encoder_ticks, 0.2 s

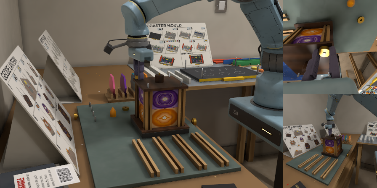R joints -39 53 -74 101 30 84 97, 561 -42 179, 0 0 -100, 14 -99 0, 22. Torso joints 530. Base. Camera 806 905 406, -25 -92 -29, -97 26 0
1603,2649,1205,3202,2389,3001,3156,22,530,0,0,2048

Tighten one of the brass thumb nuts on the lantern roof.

1603,2647,1207,3202,2388,2999,3151,0,530,0,0,2048
